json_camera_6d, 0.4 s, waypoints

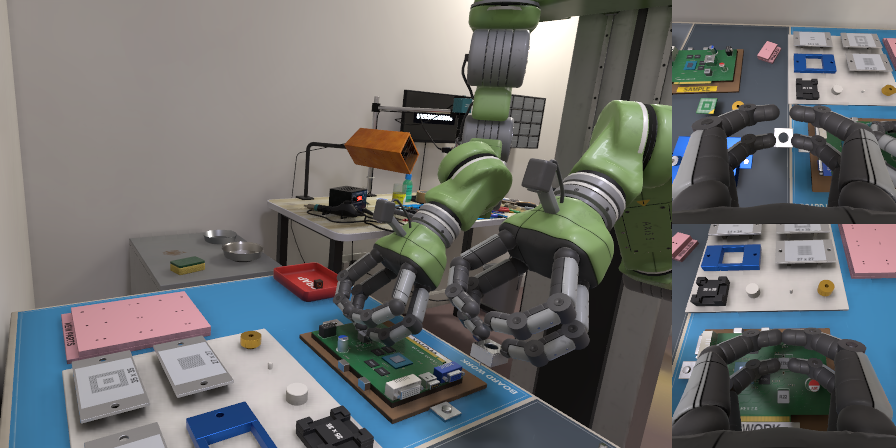R 22 125 557, -64 74 -22, -54 -23 81, 0, tips 18 -8 130, 18 5 130, -18 11 131, -18 -12 131. L 127 97 401, -67 70 -24, -53 -23 81, 9, tips 18 13 131, 18 -13 131, -18 -16 132, -18 16 132. Base. Camera 289, 7 -97 -23
{"right": {"position": [0.022, 0.125, 0.557], "rotation": [-0.545, -0.634, -0.549, -0.545, -0.230, 0.807], "gripper": 0.000, "thumb": [0.018, -0.008, 0.130], "index": [0.018, 0.005, 0.130], "middle": [-0.018, 0.011, 0.131], "ring": [-0.018, -0.012, 0.131]}, "left": {"position": [0.127, 0.097, 0.401], "rotation": [-0.515, -0.674, -0.529, -0.531, -0.234, 0.815], "gripper": 0.009, "thumb": [0.018, 0.013, 0.131], "index": [0.018, -0.013, 0.131], "middle": [-0.018, -0.016, 0.132], "ring": [-0.018, 0.016, 0.132]}, "base": [0.000, 0.000, 0.000]}

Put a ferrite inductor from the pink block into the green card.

{"right": {"position": [0.021, 0.125, 0.558], "rotation": [-0.545, -0.632, -0.550, -0.544, -0.232, 0.806], "gripper": 0.000, "thumb": [0.018, -0.007, 0.130], "index": [0.018, 0.003, 0.130], "middle": [-0.018, 0.006, 0.129], "ring": [-0.018, -0.007, 0.129]}, "left": {"position": [0.126, 0.097, 0.401], "rotation": [-0.515, -0.674, -0.530, -0.531, -0.234, 0.814], "gripper": 0.009, "thumb": [0.018, 0.013, 0.131], "index": [0.018, -0.013, 0.130], "middle": [-0.018, 0.013, 0.109], "ring": [-0.018, -0.013, 0.109]}, "base": [0.000, 0.000, 0.000]}
